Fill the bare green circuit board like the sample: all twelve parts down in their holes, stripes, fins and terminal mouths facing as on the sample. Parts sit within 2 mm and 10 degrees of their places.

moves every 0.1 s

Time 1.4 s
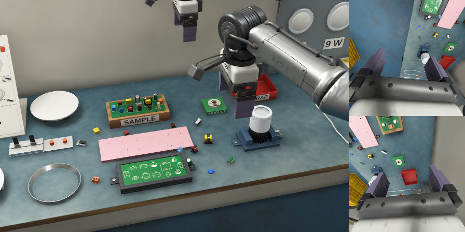C540 R506658540500600500477500597094e580629571 L532647440500600500477500597094e588606380

hold
R500497500 L500497500
R500490500e500491500 L500490500e500491500
R500482500e500482500 L500482500e500482500
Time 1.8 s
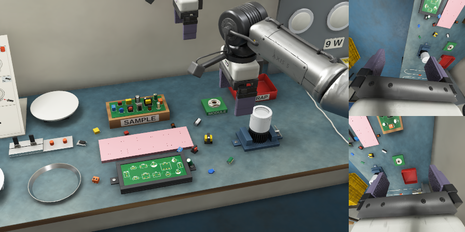C540 R506656540500600500477500597094e579628571 L532645440500600500477500597094e588605380

R499476500e500477500 L499476500e500477500
R500475500e499478500 L500475500e499477500
R500476500e499479500 L500476500e499478500
R500482500e500480500 L500481500e500480500
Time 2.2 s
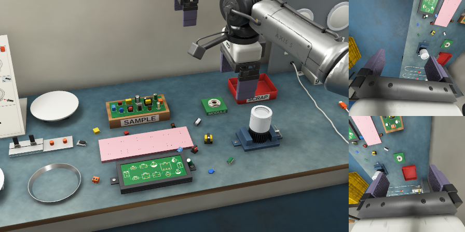C540 R506645540500600500477500597094e579619571 L532633440500600500477500597094e587595380

R500490500e502483500 L500490500e502484501
hold
hold
hold
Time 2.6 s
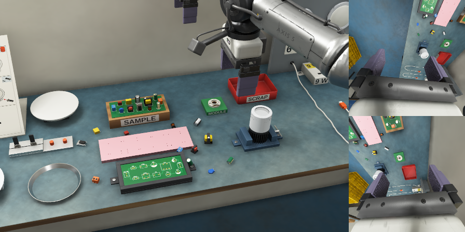C540 R506643540500600500477500597094e580614571 L532632440500600500477500597094e588591380

hold
L501499499500500500460
L510501496500500500460
L522504491500500500460
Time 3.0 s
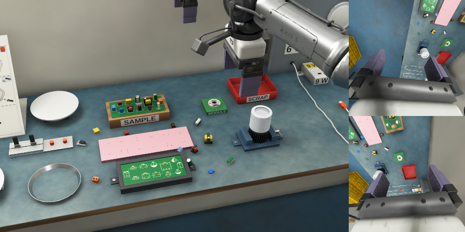C540 R506643540500600500477500597094e580614571 L535632438500600500477500597090e589591379

L534506486
L541507483500500500460
L546508481500500500464
L550509480
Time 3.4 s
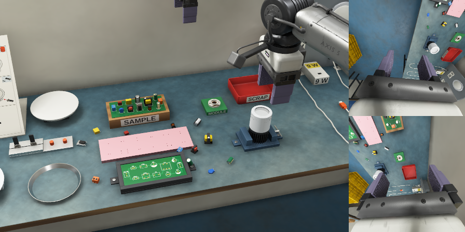C540 R506643540500600500477500597094e580614571 L553635431500600500477500597054e603591370

L548508481
L544508482
L536506486
L527505489
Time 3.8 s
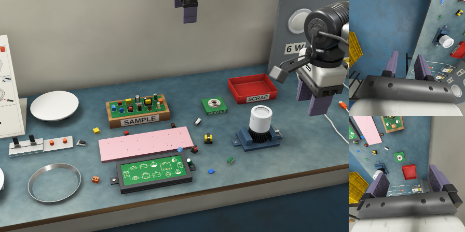C540 R506643540500600500477500597094e580614571 L571638424500600500477500597040e619587360

L514502494
hold
L500500500
hold
hold
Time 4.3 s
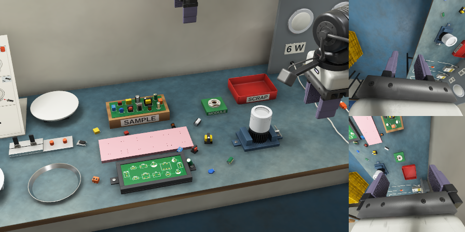C540 R506643540500600500477500597094e580614571 L573639423500600500477500597040e623586359

R501501497500499500500
R504504489500498500500
R509507478501496500500e501502495 L500500500
R514511467501493499500e501502494
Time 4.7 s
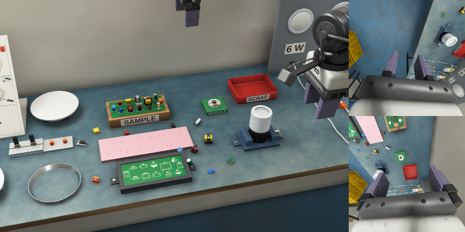C540 R508645535500600500474500597094e580615570 L573639423500600500477500597040e623586359

R519514458501490499500e501503491
R526516450501488499500e503504488
R534517445501487500500e504505487
R540517443500486500500e505505487
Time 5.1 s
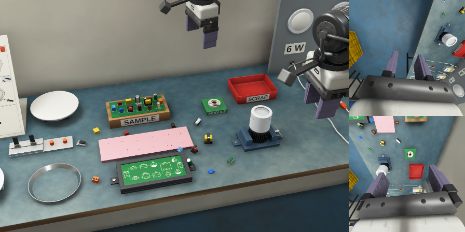C540 R519651515501600503458498591094e581616565 L573639423500600500477500597040e622586359

R545517443500485500500e505504486
R549515446500485500500e505504486
R551513450499486500500e506504487
R551511457498487499500e506503488
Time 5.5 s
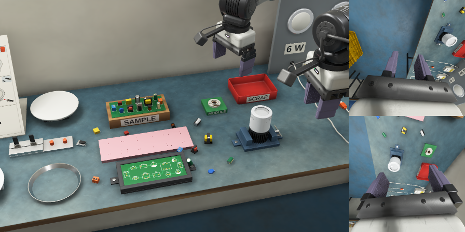C540 R540658491500600503440498580094e583618559 L573639423500600500477500597040e622586359

R547509464498488499500e505502490
R541507472498489500500e504502492
R533505479498492500500e503502494
R522503487499495500500e502501496
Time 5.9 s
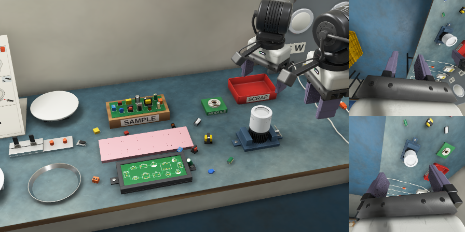C540 R556661480499600501429499570094e585619556 L573639423500600500477500597040e622586359

R511501494500497499500
hold
R500500500
hold
hold
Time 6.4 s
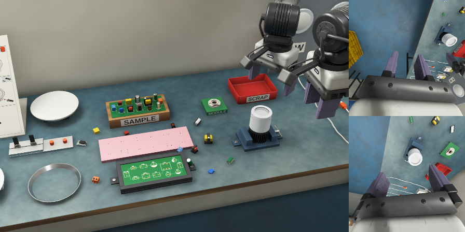C540 R561662477500600500426500567094e586619555 L573639423500600500477500597040e622586359

B501500500
B505500500
B512500500
B520500500
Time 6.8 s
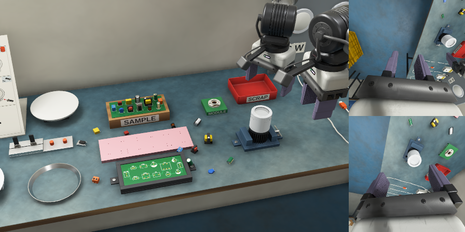C540 R559662477501600500426500568094e583619554 L571639423500600500477500597040e620586358

B528500500
B535500500
B541500500
B547500500
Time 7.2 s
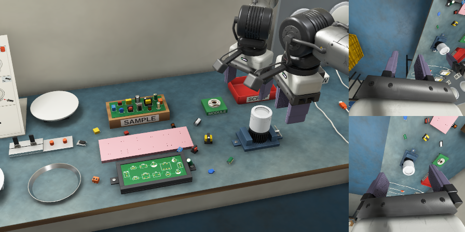C540 R545662473500600500426500568094e570619551 L557639420500600500477500597040e607586355

B552500501
B557500501
B561500500
B566500500
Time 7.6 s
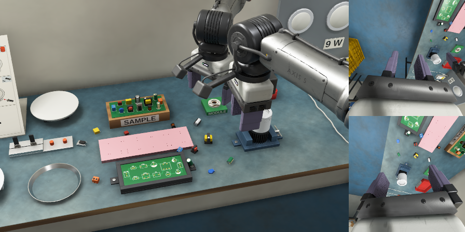C540 R518662467500600500426500567094e546619545 L530639413500600500477500597040e583586349

B569500500
B571500500
B572500500
B572500501
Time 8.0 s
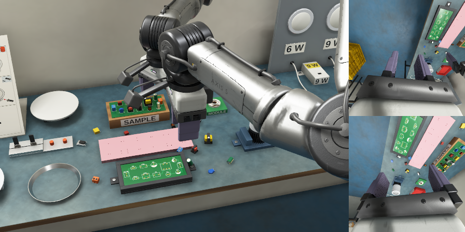C540 R488662460500600500426500567094e516619538 L500639406500600500477500597040e554586342

B572500501
B572500500
B570500500
B568500500
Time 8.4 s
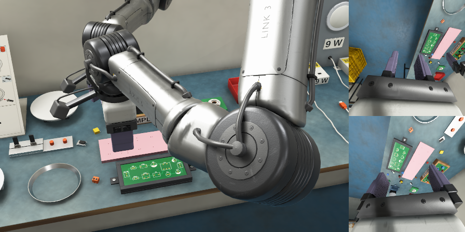C540 R458662453500600500426500567094e486619531 L470639399500600500477500597040e524586335

B565500500
B561500500
B556500501
B551500501
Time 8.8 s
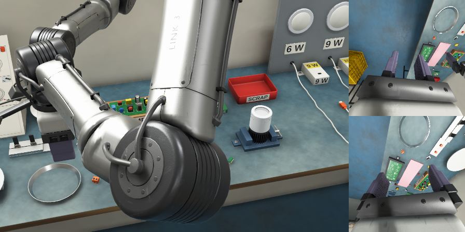C540 R433662447500600500426500567094e460619525 L445639393500600500477500597040e498586329

B546500500
B540500500
B534500500
B527500500
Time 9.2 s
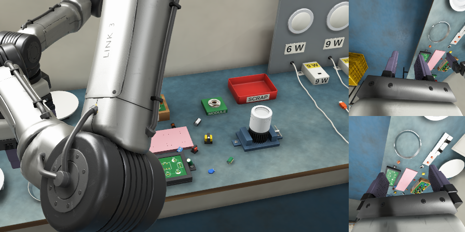C540 R417662443500600500426500567094e443619521 L429639389500600500477500597040e481586325

B519500500
B512500500
hold
B501500497
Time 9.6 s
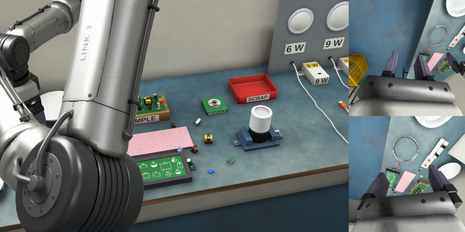C540 R412662442500600500426500567094e437619520 L425639388500600500477500597040e475586324

B499500491
B500500483
B500500476
B500500470
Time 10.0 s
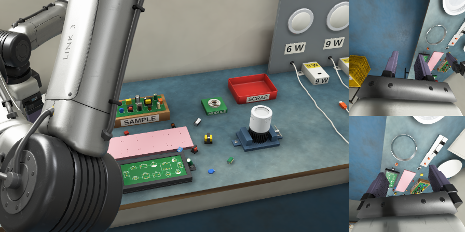C540 R412662446500600500430500571094e440619522 L421639392500600500482500598040e469586324

B500500463
B501500457
B501500451
B500500446
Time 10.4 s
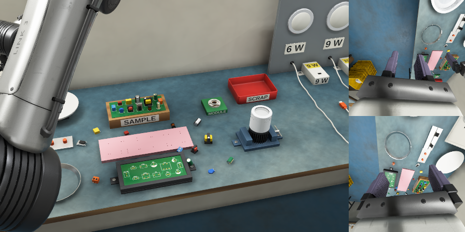C540 R411662456500600500440500580094e449619527 L413639400500600500496500600040e453586327

B500500440
B500500435
R500500500500500501500 B500500431
B500500428
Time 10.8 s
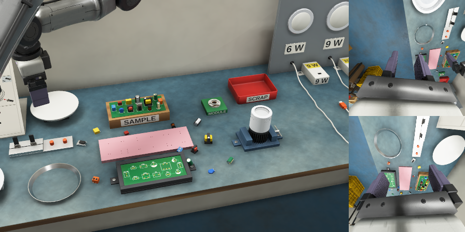C540 R412662470500600500457500590094e463619532 L404639415500600500515500599040e429586335

B500500425
B500500421
B500500418
B500500417
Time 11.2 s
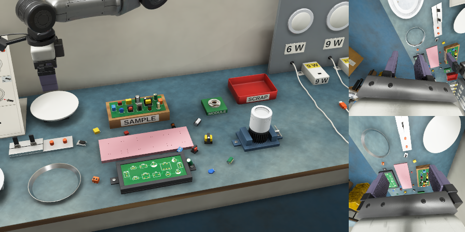C540 R417662484500600500477500597094e481619535 L397639433500600500535500593040e402586351

B500500415
B500500414
B500500414
B500500415
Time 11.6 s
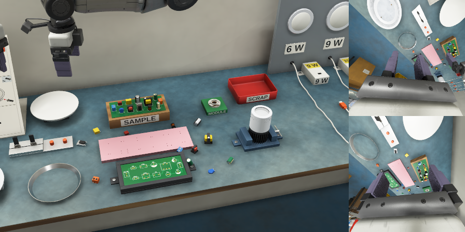C540 R428662502500600500505500600094e501619533 L394639458500600500561500579040e378586376

B500500416
B500500418
B500500420
B500500422
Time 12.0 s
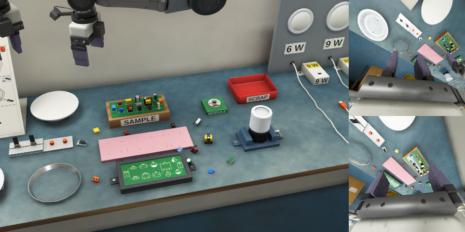C540 R440662514500600500529500596094e519619526 L397639480500600500578500562040e362586404

B500500425
B500500429
B500500433
B500500438
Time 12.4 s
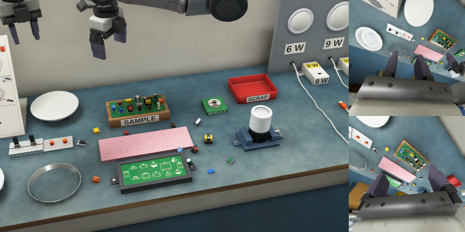C540 R452662521500600500547500588094e534619517 L403639496500600500588500547040e353586432

B500500443
B500500449
B500500454
B500500460
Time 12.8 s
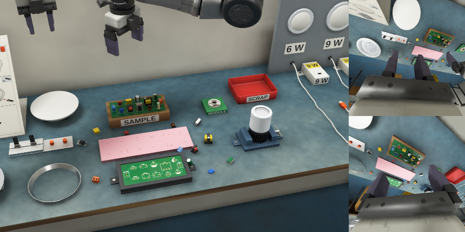C540 R463662526500600500560500580094e543619508 L410639508500600500595500532040e351586452

B500500467
B500500473
B500500480
B500500487
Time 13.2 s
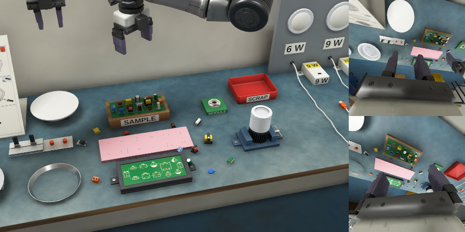C540 R469662527500600500567500574094e547619503 L415639515500600500597500524040e351586464

B500500494
hold
hold
R500501500 L500501500
R500505500e500505500 L500505500e500505500
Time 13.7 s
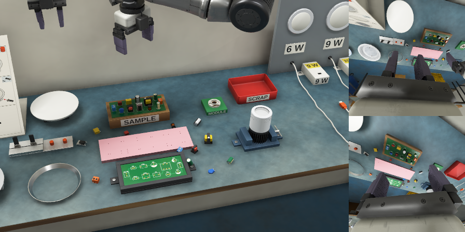C540 R469662527500600500567500574094e547619502 L416639515500600500597500523040e351586465

R500511500e500512500 L500511500e500512500
R500518500e500519500 L500518500e500519500
R500523500e500521500 L500524500e501522500
R500527500e500521499 L500527500e501523499
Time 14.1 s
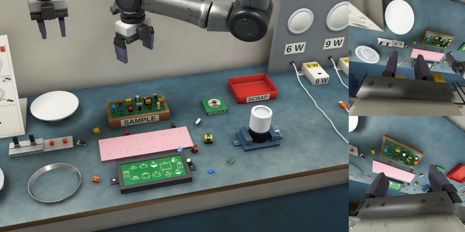C540 R469671527500600500567500574094e547626502 L416648515500600500597500523040e351593465

R500524500e500521499 L500524500e501522500
R500521500e500521500 L500520500e500521500
R500521500e500521500 L500520500e500521500
R500521500e500521500 L500521500e500521500
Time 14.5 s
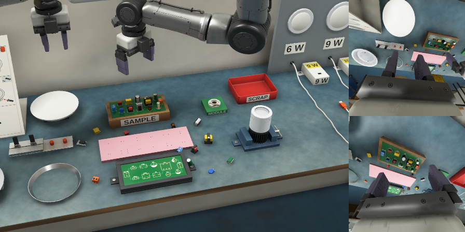C540 R469681527500600500567500574094e547635502 L415658515500600500597500523040e351603465

R500520499e500521500 L500521500e500521501
R500519500e500521500 L500520500e500521501
R500520500e500521500 L500520500e500521500
R500522500e500521500 L500521500e500521500
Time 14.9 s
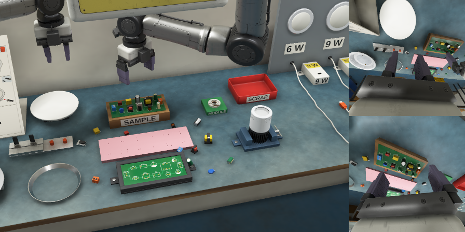C540 R469689527500600500567500574094e547644502 L416667515500600500597500523040e351612465

R500519500e500521500 L500519500e500520501
R500513500e500520501 L500513500e499518501
R500506500 L500506500
hold
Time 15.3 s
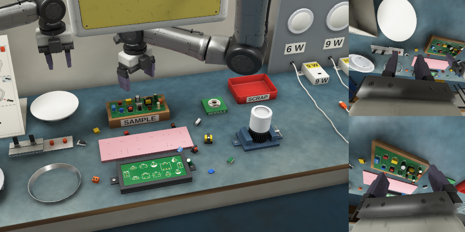C540 R469694527500600500567500574094e547652502 L416671515500600500597500523040e351619465

hold
hold
hold
R506502493500507500460
R513504486500514500460
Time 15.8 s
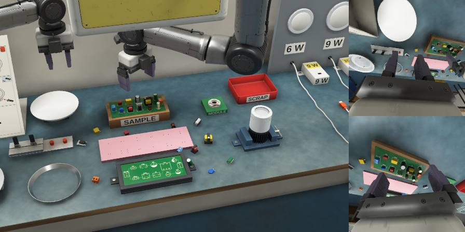C540 R470694527500600500570500571094e548652501 L415671515500600500597500523040e351618465

R520506477500518500460
R524507474500519500500
R528507469500519500460
R531507465500519500460
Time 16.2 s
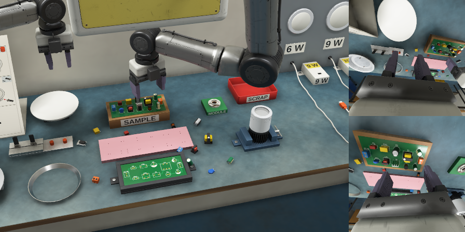C540 R480697516500600500587500549070e557653487 L416671515500600500597500523040e351618465

R535507461500520500460
R537507460500520500465
R537507459500519500500
R536508459500519500500e534482460
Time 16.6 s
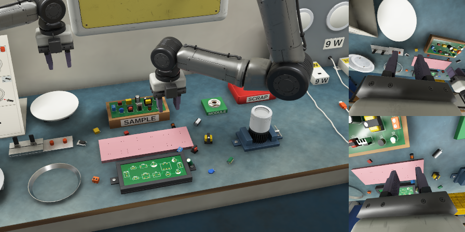C540 R496700499500600500598500522035e571648467 L416671515500600500597500523040e351618465

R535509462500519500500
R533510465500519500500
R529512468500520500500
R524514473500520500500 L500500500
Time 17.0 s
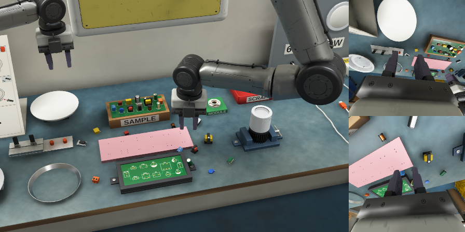C540 R510704483500600500600500493026e583639452 L416671515500600500597500523040e351619465

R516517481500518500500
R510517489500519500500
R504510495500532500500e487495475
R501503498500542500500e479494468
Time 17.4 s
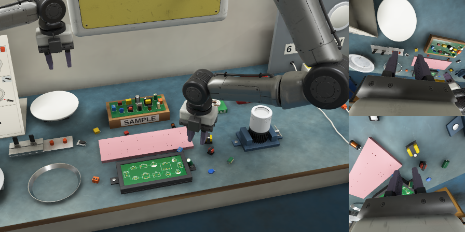C540 R515710478500600500591500458026e582635441 L416671515500600500597500523040e351619465

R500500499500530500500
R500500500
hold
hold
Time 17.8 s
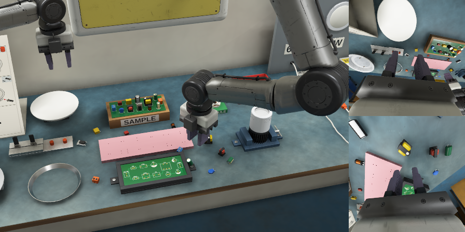C540 R515710478500600500577500436026e578633435 L416671515500600500597500523040e351619465

R500499500
R499497500501500500500
R498496500506498501500
R496496499512496503491
